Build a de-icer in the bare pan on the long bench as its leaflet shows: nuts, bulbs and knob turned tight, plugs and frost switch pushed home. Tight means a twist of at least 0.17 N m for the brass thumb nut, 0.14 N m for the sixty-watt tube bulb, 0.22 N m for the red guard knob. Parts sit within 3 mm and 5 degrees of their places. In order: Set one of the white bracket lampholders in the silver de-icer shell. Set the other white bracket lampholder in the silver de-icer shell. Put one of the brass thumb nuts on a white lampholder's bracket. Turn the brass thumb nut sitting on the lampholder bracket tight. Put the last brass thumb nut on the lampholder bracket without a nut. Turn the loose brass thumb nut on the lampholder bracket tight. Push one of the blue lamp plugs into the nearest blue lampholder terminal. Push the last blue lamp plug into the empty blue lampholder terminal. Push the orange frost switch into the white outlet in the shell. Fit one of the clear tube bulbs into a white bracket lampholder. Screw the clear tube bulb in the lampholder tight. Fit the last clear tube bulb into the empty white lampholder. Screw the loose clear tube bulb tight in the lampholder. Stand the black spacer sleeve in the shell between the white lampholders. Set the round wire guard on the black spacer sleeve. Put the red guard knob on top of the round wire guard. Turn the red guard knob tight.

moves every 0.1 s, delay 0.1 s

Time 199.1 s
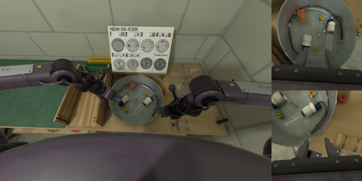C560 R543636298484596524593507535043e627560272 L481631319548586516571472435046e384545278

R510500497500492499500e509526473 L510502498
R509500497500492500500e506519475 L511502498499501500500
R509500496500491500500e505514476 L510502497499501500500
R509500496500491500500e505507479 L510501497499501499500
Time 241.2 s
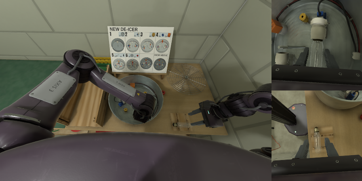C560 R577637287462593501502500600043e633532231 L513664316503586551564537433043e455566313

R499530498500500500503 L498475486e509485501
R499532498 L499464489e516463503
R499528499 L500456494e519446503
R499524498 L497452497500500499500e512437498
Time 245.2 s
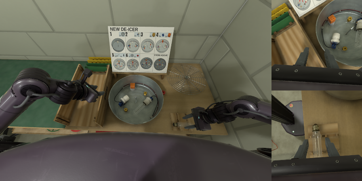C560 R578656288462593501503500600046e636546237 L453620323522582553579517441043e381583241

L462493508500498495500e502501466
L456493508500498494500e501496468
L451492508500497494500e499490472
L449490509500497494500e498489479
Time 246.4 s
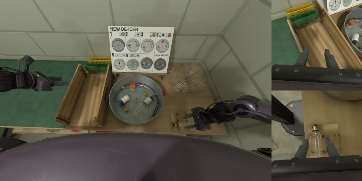C560 R578656288462593501503500600046e637546237 L408613332534577555585500447043e381577223

hold
hold
hold
R501500499 L502500498
hold
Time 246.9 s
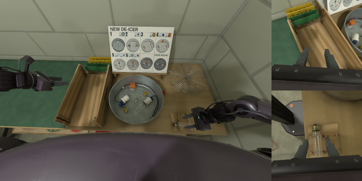C560 R578656288462593501502500600046e637546237 L408613332534577555585500447043e381577223

hold
hold
R502515498
R503530498
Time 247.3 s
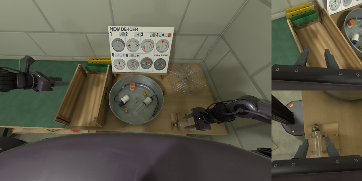C560 R578657288462593501502500600046e637548238 L408613332534577555585500447043e381577223

R502529498500501500500
R501521498
R501511499
hold
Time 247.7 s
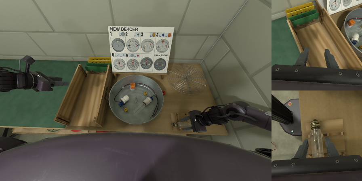C560 R579669287462593501503501600046e636555239 L408613332534577555585500447043e381577223

hold
R500499499501500500482
R500500499
hold
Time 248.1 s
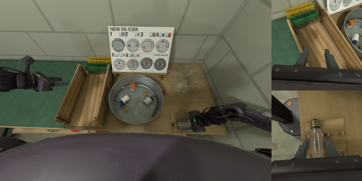C560 R579669287462593502503500600046e636555239 L408613332534577555585500447043e381577223

hold
L500499499
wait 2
R500499499500500500496
hold
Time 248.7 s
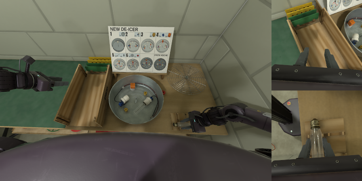C560 R579669287462593502503500600031e636555239 L408613332534577555585500447043e381577223

hold
R500476499500499500500
R500452500501498500500
R498446501501498501500
R494451502501497502500
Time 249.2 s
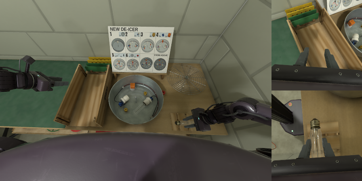C560 R579653288462592502501499600031e636542236 L408613332534577555585500447043e381577223

R487460509503495502500
R480469515504494503500
R472479522505492504500
R466488527507490504500
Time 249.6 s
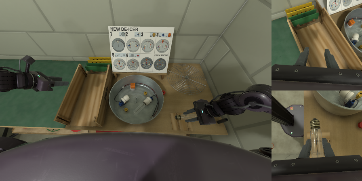C560 R570639294458591503492493599031e636542236 L408613332534577555585500447043e381577223

R460494531508488504500
R457497533509488504500
R456499533510488505500e487555534
R456499533510488505500
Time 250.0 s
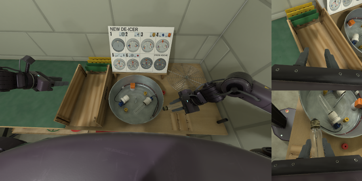C560 R551637309451587507475479594031e634568249 L408613332534577555585500447043e381577223

R456498533510488504500
R457499532510489504500
R461499529510490503500
R465498526509491503500e479515530
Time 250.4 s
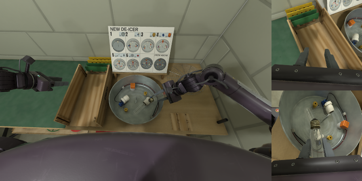C560 R532637323444583510460463584031e623583264 L408613332534577555585500447043e381577223

R468498524508492503500e488492532
R471498522508493503500e494471535
R474498521507494503500e494463535
R474499521507494503500e490464534
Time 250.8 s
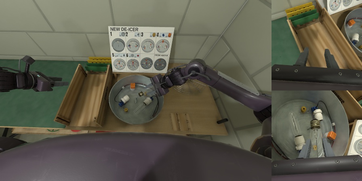C560 R518637334440579512453453574031e618575279 L408613332534577555585500447043e382578222

R471502523508493503500e482463537
R470506524509492503500e476466536
R475512521508493503500e474474530
R483518514506495502500e476483523
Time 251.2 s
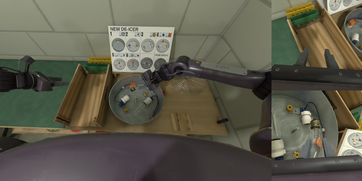C560 R505640344435575514447442562031e609560294 L408613332534577555585500447043e382578222

R492524507504498501500e479492517
R498528502503499501500e483499512
R500527500e487504508
R501523498e489506506
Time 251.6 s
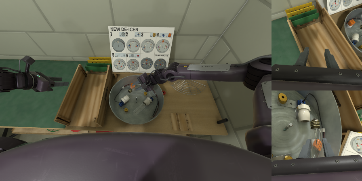C560 R502652347434574516445439557031e601559300 L408613331534577555585500447043e382578222

R501515498500500501500e491504505
R501508499
hold
hold
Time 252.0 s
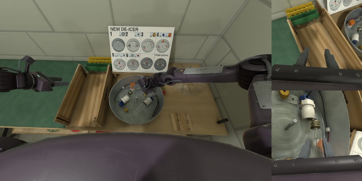C560 R502657346434573515446439557031e599560301 L408613331534577555585500447043e382578222

hold
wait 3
R502499499
hold
hold
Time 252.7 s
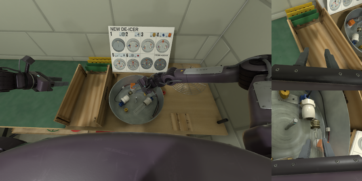C560 R503657346434573516446439558031e600560301 L408613332534577555585500447043e382578222

hold
R499508498
R498516497e489508505
R498517496e489507505
R497513497501500500500
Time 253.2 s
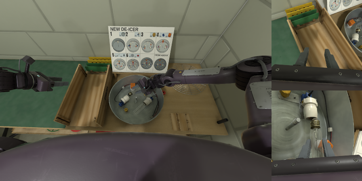C560 R502662346434573515446439558031e597562302 L408613332534577555585500447043e382578222

R499507497
hold
hold
R501499499
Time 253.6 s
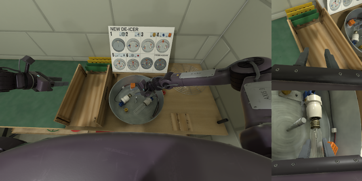C560 R501664345434573516446438557031e596563302 L408613332534577555585500447043e382578222

hold
R498499497
R496499495
R496499494
R497499494
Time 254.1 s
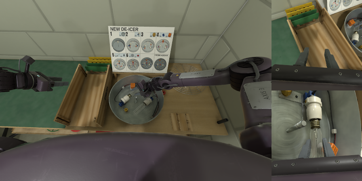C560 R500664344434573516446439557031e596564302 L408613332534577555585500447043e382578222

R498499496
R498499496500499500500
R498499496
R499500497
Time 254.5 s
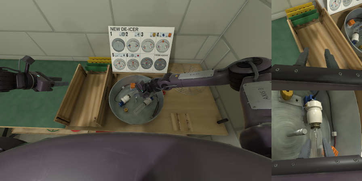C560 R498664343434573515445439557031e595564303 L408613332534577555585500447043e382578222

R499499497
hold
hold
R499500497494499495500
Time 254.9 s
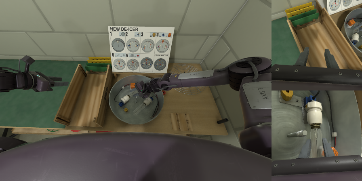C560 R498664342434573516445439557031e595564302 L408613331534577555585500447043e382578222

R500500497489499490500
R500500497487500488500
R500500497486500487500
R500500497487500487500
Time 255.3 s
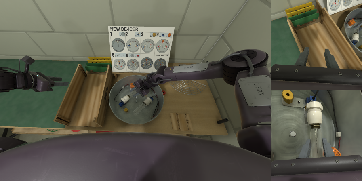C560 R499664342448585500436461566031e585559307 L408613331534577555585500447043e382578222

R500500497487500488500
R500500497487500488500
R500500497487500488500
R500500497487500488500
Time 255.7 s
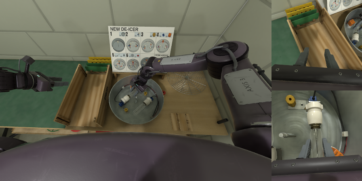C560 R499665342465592482431488571031e570556311 L408613331534577555585500447043e382578222

R500499497488500488512
R499499497493500493500
R499499498
hold
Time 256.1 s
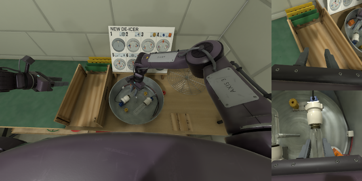C560 R499665341475592471430504572036e559557311 L409613331534577555585500447043e382578222

hold
hold
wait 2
R501476499501502499500 L520509493501501502500
R502454499501503499500 L538520488502502505500
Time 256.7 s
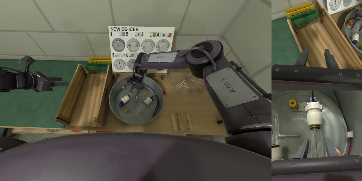C560 R499664341475593471431504572043e561554311 L410613331533577555585501447043e383579221

R505448498501504500500 L545522486503502506500
R509452495501506501500 L545522485503503506500
R517459494502511500500 L544523486503503506500
R525466493502515500500 L544522489502503506503
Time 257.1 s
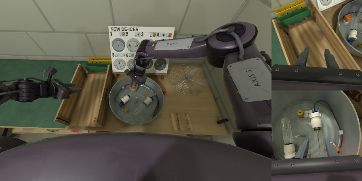C560 R501642341473593476438502578043e575541310 L429624326529578556582511444043e385582217

R533473490503518502500 L545519491502503506500
R540478489504522503500 L545517493503503506500
R544482487503524503500 L544514495502503506500e495504530
R544483486502524504500 L543511498502503506500e506524532
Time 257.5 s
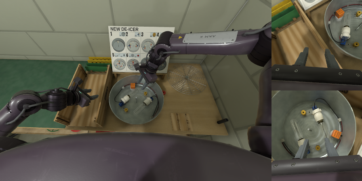C560 R517630337465593491465496593043e602537299 L448633323524578558578520441046e383582226

R545484486502524506500 L544509502502503506500e519542532
R546483486502524507500 L547507505502503506500e531550533
R547483486501524508500 L549504508502503506500e541551534
R547484486500524510500 L549502510502504506500
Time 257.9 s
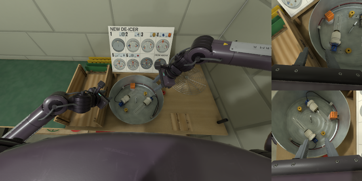C560 R537623331456590509502491600043e625540275 L468637325518578559573529439046e395602240

R547483486500524511500 L547501511502504506500
R545483486500523511500 L543503510501503506500
R539485487499519510500 L536508508501502505500
R532488489499515509500 L527514507501502504500
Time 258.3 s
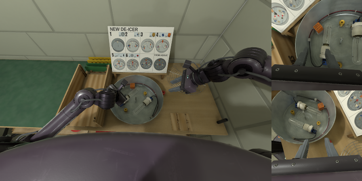C560 R557616325448581527539494592043e636549243 L488638331514579560567537436046e408611257

R521491493499511507500 L515521505501502503500
R511494496499507504500 L506526502
R504497498500503502500 L500526501500501501500
L498523500
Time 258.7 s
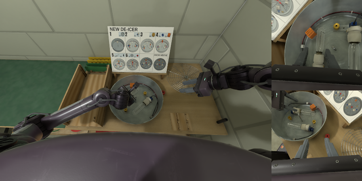C560 R565612323445577534552500585043e636553232 L495648333511578561564542435046e404601273

L498516498
L498509498
L498504498
hold
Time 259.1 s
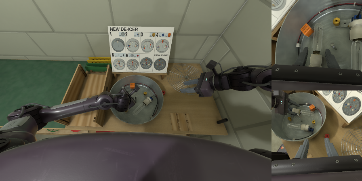C560 R566612323445576534552500585043e636553231 L494654333511579561563542435046e403597276

R499499499 L499500499
L499499500501500500500
hold
L499499499
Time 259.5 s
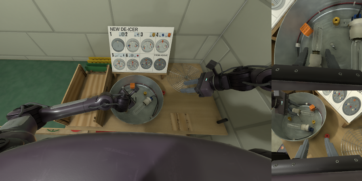C560 R566612323445576534552500585043e636553231 L494654333511578561563542435046e403597277

hold
hold
R498499499
R497499499 L499500498
hold
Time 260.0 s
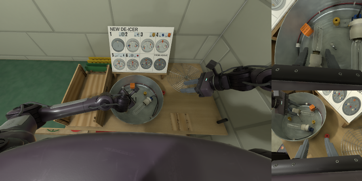C560 R566612323445576534552500585043e636553232 L494654333511578561563542435046e403597277

hold
L500510507502500503497
L502521515505500505496
L503521517508500507500
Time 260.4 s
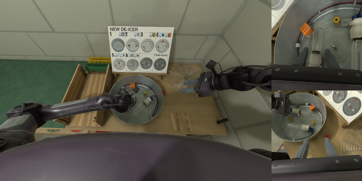C560 R565612323445576534552500585043e636553232 L495658335508577563562546436046e406594283

L501516514510500509500
L500509508511500510500
L498504503511500511500
L498501500509500508500
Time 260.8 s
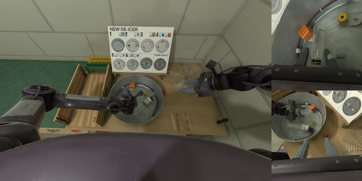C560 R565612323445577534552500585043e636553231 L495664340498567574554563444042e417586298

L498499499505500505486
L498499499502500503500
hold
hold
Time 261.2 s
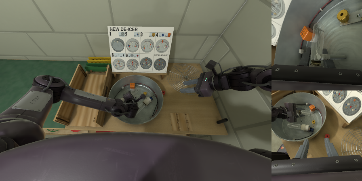C560 R565612323445576534552500585043e636553232 L495664341494561579549571449031e421584301

L498500499499500499500
L500500498491500492500
L500501498483500484500e461525461
L500501498480501480500e465523459
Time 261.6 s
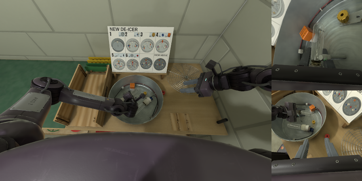C560 R565612323445576534552500585043e636553232 L495664340499569573555561443031e411589292

L500500498480501480500
L500500498479500480500e486511476
L499500498479500480500
L499500498479500480500
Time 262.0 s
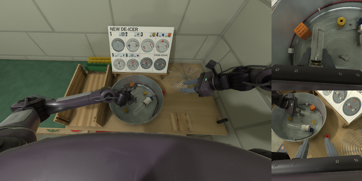C560 R565612323445576534552500585043e636553232 L496665340524585548567521429031e404594281

L499500498478500480500
L499499497478500480500
L499499498480500481500
L499499498487500488500
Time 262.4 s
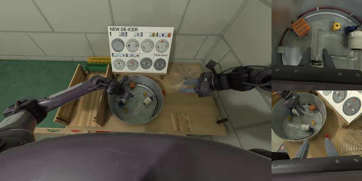C560 R565613323445576534552500585043e636553232 L496665339551584519567475430031e402594280

hold
L498499499
hold
L498499499501500501510
